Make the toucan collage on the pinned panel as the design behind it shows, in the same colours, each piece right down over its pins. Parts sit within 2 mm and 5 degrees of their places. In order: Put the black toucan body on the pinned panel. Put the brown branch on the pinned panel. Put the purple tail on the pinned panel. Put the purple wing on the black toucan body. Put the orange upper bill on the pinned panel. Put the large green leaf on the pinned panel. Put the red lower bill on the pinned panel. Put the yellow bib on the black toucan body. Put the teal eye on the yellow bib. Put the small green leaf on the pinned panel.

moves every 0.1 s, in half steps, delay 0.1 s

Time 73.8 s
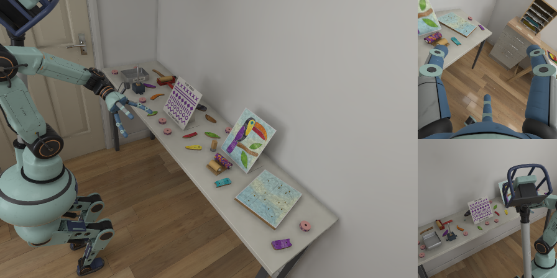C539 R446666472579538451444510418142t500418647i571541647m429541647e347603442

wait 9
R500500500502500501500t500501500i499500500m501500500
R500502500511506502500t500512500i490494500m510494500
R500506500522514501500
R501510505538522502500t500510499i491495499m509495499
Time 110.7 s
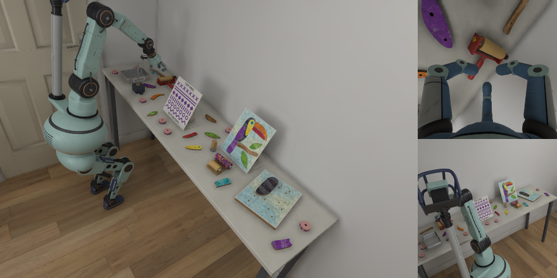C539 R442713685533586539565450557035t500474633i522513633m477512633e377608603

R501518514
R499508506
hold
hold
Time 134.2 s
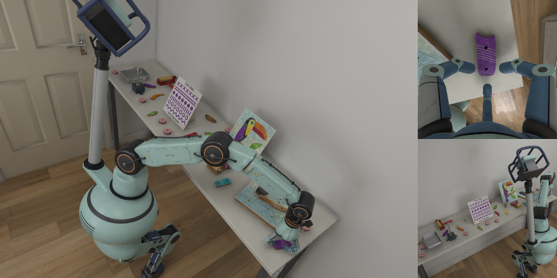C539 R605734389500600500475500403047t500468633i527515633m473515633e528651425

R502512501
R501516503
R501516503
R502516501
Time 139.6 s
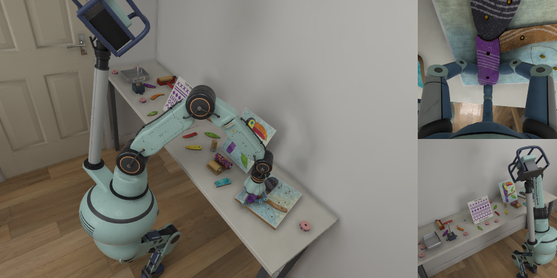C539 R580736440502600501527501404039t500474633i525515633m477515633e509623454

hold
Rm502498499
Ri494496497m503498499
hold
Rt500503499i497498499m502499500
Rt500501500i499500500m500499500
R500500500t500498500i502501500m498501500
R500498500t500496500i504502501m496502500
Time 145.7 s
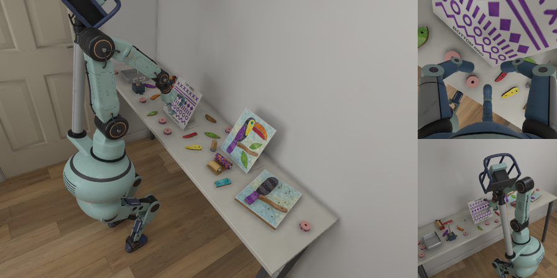C539 R478706567533589532579492440052t500466635i529517635m471517634e406602497

B506529500
B505527500
B504525501
B504521501
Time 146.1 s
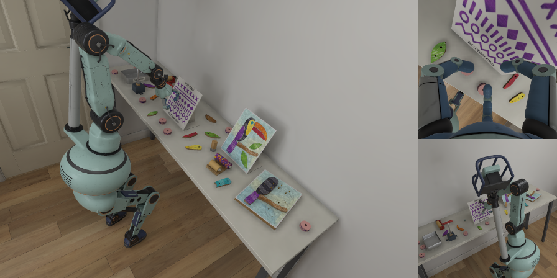C539 R471706578533589532579492440052t500466635i529517635m471517634e398602508

B504518500
B503515500
B502511500
B501507500
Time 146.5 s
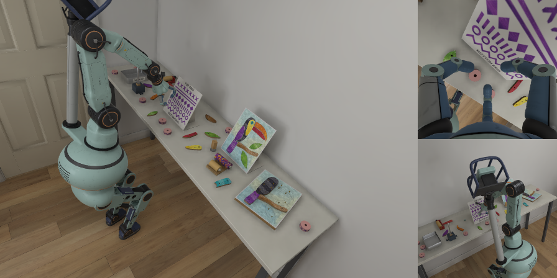C539 R465706585533589532580492440052t500466635i529517635m471517634e393602514

B500504500
hold
hold
hold
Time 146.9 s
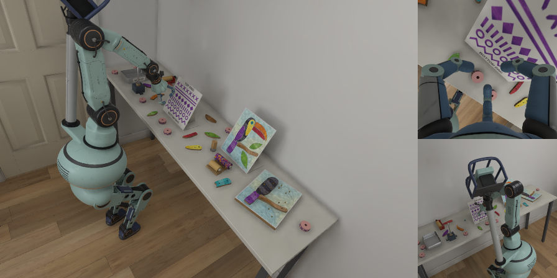C539 R464706586533589532580492440052t500466635i529517635m471517634e391602516

hold
hold
R495488509
R490474522502496501500
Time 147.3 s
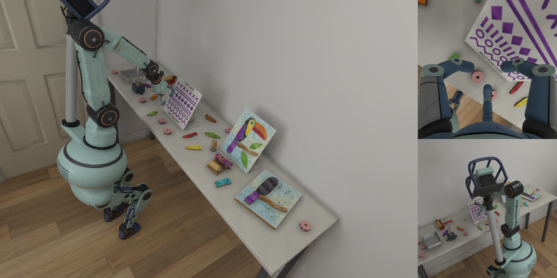C539 R464706587533589532580492440052t500466635i529517635m471517634e391602516

R482458538503492502500
R476444553503490502500
R469432568502486501500
R465428579502482501500
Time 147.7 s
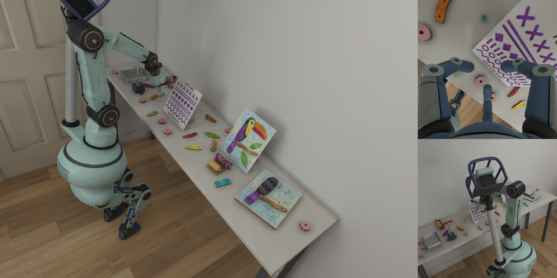C539 R459695596530588536583494445052t500466635i529517635m471517634e391602513

R461434591503478502500
R457444598504478500500
R452456606504476500500
R448472613503472499500
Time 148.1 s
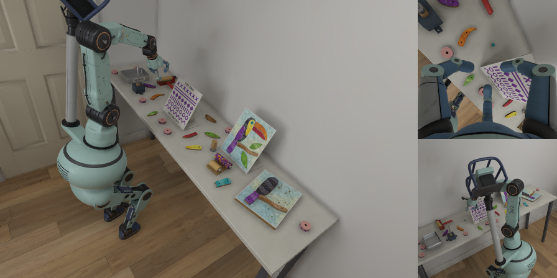C539 R450681616524588541591495458052t500466635i529517635m471517634e399602513

R446486619504472498500
R445498621504472498500
R445506621504472498500
R445510621503474499500
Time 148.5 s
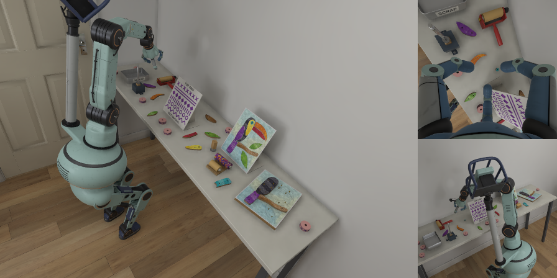C539 R437679642517587547597493478052t500466635i529517635m471517634e407603528

R446518619493476500500
R452528609480480502500
R462544596463484508500
R471560578447486511500
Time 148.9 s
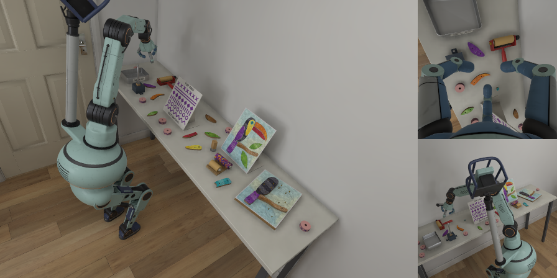C539 R426683666509592539600493494052t500466635i529517635m471517634e411609552

R480574553446488510500
R490580529455494509500
R497578512474498505500
R499570506489498503500
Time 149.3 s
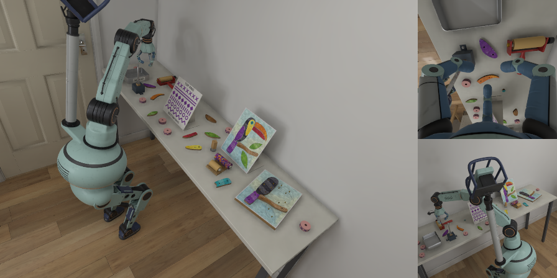C539 R422700675501600503600499503052t500466635i529517635m471517634e412630585

R499554502
R499538502500500500500
R500520500
hold
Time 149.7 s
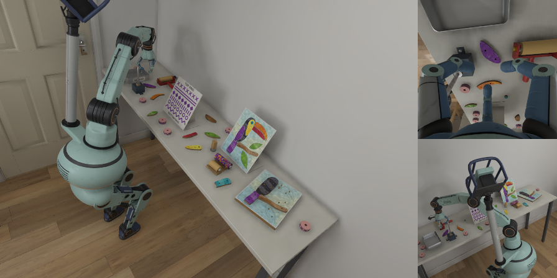C539 R421711675500600500600500503052t500466635i529517635m471517634e412635590

hold
hold
R500488500508500498500
R499472497518500497500
R499452495536500493500
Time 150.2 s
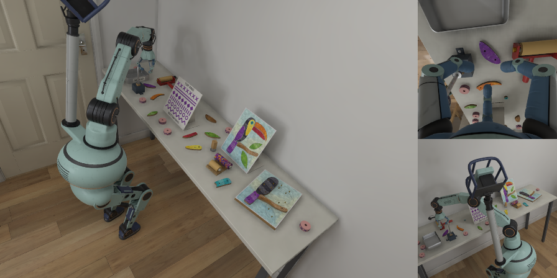C539 R422710676501600502600499503052t500466635i529517635m471517634e412634588

R498442492551500493500
R497434489546500492500
R499444490531498495500
R501498498493498500500
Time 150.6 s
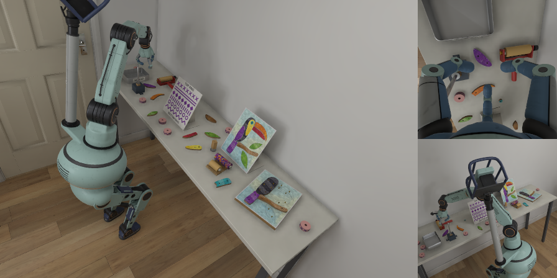C539 R421698675505594533600494502052t500466635i529517635m471517634e411618570

R502560504457500507500
R501594510446500510500
R501602505451500508500
R500600500472500504500
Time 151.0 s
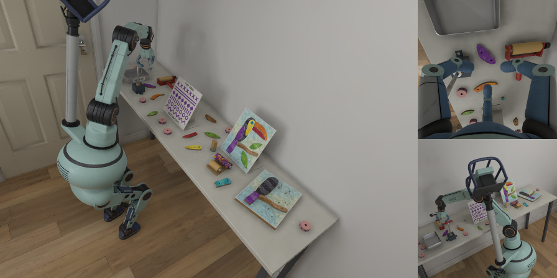C539 R421706675502599513600498504052t500466635i529517635m471517634e412627581

R498598499490500501500
R500582500
R500566500
R500544500
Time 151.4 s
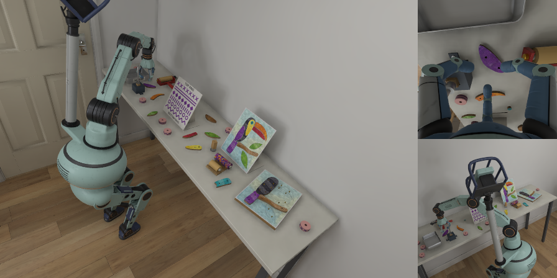C539 R421727674500600500600500504052t500466635i529517635m471517634e413638592

R501524498
R501510498
hold
hold
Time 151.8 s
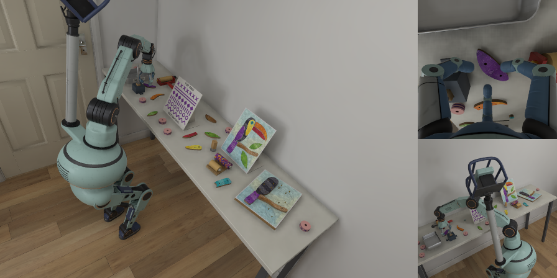C539 R421734674500600500600500504052t500466635i529517635m471517634e414640593

hold
R499506502
R499512502
R500516500
R500516500
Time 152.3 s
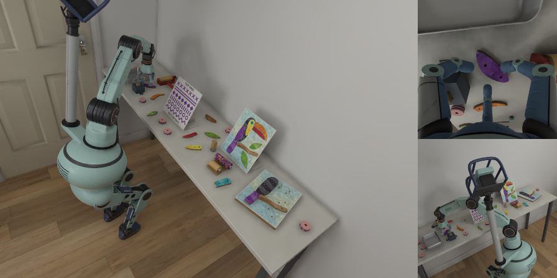C539 R421735674500600500600500504052t500466635i529517635m471517634e414641594

R500518500
R500518500
R500516500
R500512500
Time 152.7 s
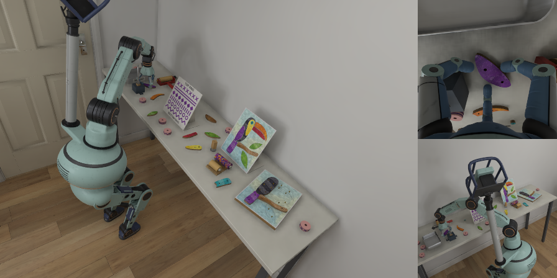C539 R421739674500600500600500504052t500466635i529517635m471517634e414642595

R500506500
hold
hold
R500502500t500506498i496498498m504497498
R500504500
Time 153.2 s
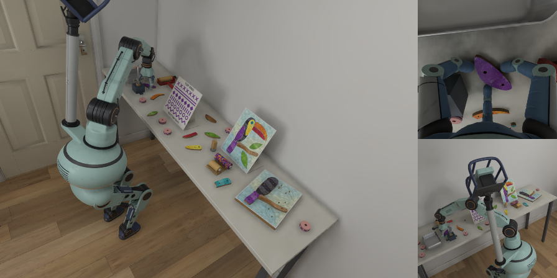C539 R421740674500600500600500504051t500466635i529517635m471517634e414643595

hold
Rt500501499i497498499m505497499
Ri495497500
Rt500497501i499500500m500500499
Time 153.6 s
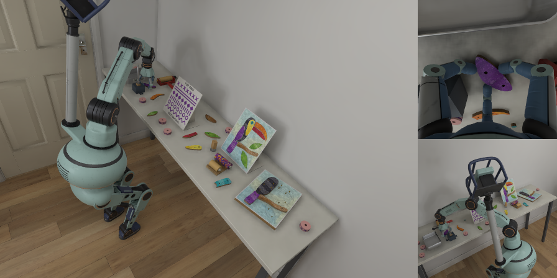C539 R421741674500600500600500504042t500472632i526515633m476514633e414643595

Rt500498501i497499498m502499499
R498498499t500501500i495497497m505498498
R500482500
R500460500t500503498i493497498m507497498
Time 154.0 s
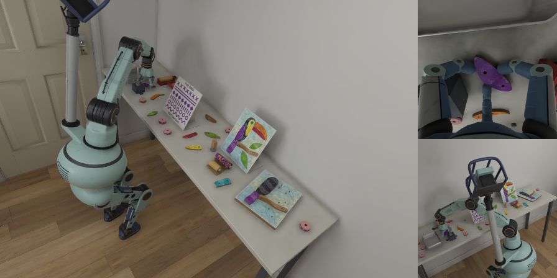C539 R421740674500600500600500504041t500470633i525513632m476513632e414643595

R500430500t500503498
R500406500
R500388500
R500380500
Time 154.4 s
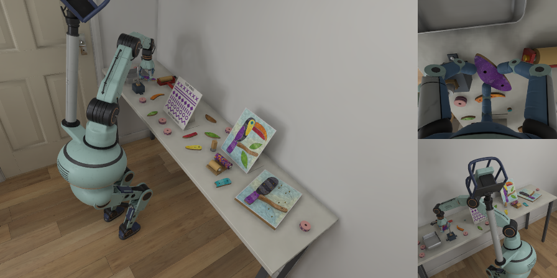C539 R421723674500600500600500504040t500471632i525513633m476512633e413638591

R501374498
R502378497503500499500m507499497
R504382489524498495500
R508390479545496491500i492498497
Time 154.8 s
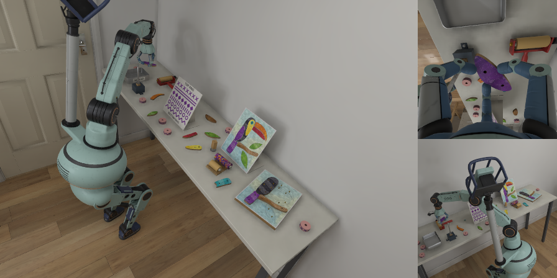C539 R422696674501600504600499504040t500471632i525513633m476512633e412632586

R516402456559494486500t500501500
R526422439564492482500
R538440416545490482500
R548460398519490483500m507500497
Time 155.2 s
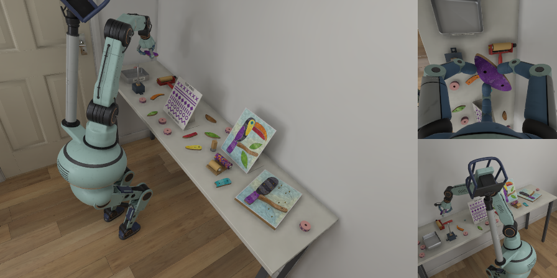C539 R425678667509591542599488506040t500471632i525513633m476512633e411610555

R555478395500490484500
R556486393493490484500
R555492391489488484500
R556496389487488483500
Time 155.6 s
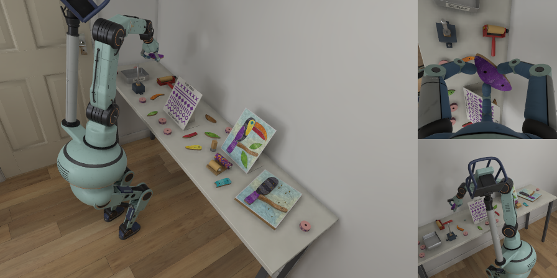C539 R437671644516586549596475513040t500471632i525513633m476512633e408603530

R557500392487488483500
R558504390485488482500
R556512389482488483500m508500497
R557522392482488483500
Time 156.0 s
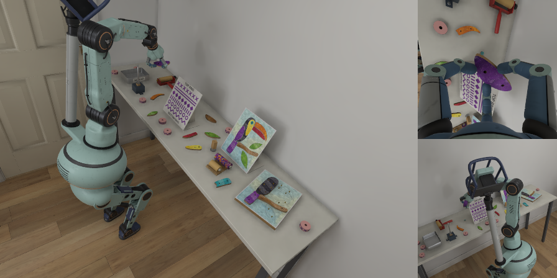C539 R450671620523587544590464524040t500471632i525513633m476512633e400602514

R552536399484490484500
R550552402483490485500
R546566409483490485500i492497496
R545576415482490487500
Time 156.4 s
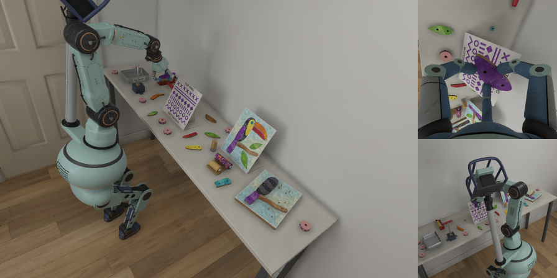C539 R463680595531588536581456538040t500471632i525513633m476512633e389602509

R542580420484492488500
R539582426485494489500
R533576436486496492500
R528564449490498494500
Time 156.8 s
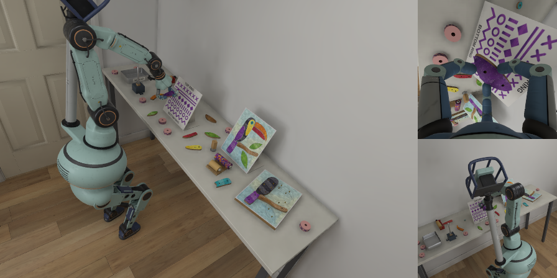C539 R472698578537588529575453547040t500471632i525513633m477512633e385602515

R519544467493498496500
R508524482
R505510491
R502504497497502501500
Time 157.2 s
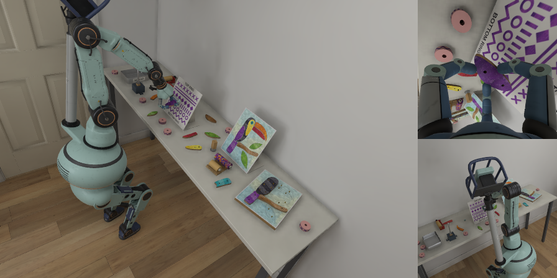C539 R475706572539588526573453550040t500471632i525513633m477512633e388602520

hold
hold
hold
B499497500
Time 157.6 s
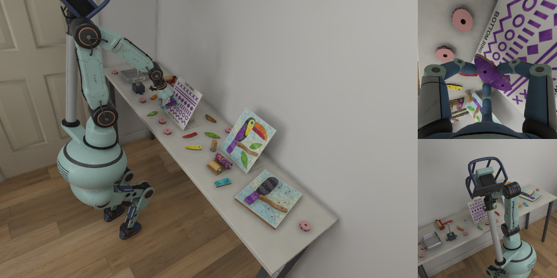C539 R475706571539589525573454550040t500471632i525513633m477512633e388602521

B499492500
B498486500
B497481500
B496476501
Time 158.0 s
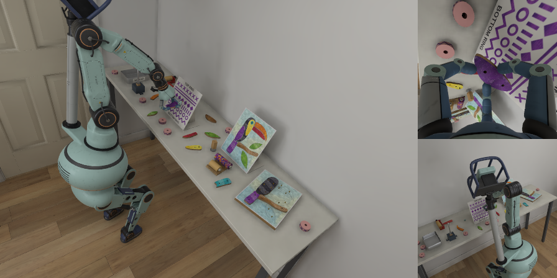C539 R478706568539589525573454550040t500471632i525513633m477512633e390602518

B496473501
B495469500
B495467500
B495465501
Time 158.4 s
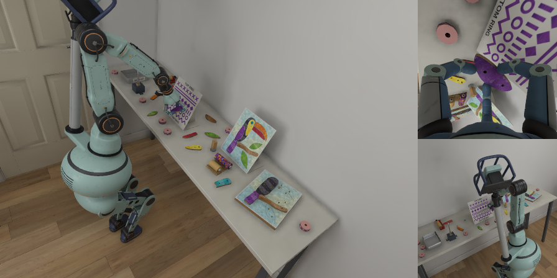C539 R486706558539589525573454550040t500471632i525513633m477512633e398602509

B495464501
Ri491498496 B494464500
B494466500
B495468501
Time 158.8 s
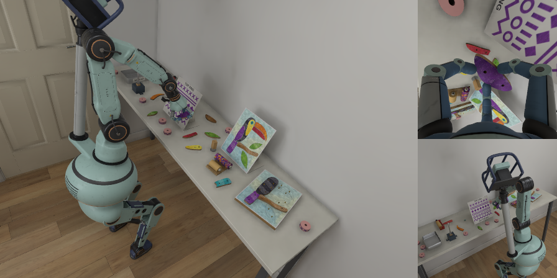C539 R496706546539589525573454550040t500471632i525513633m476512633e407602496

B496471501
B496474500
B497478500
B497483500
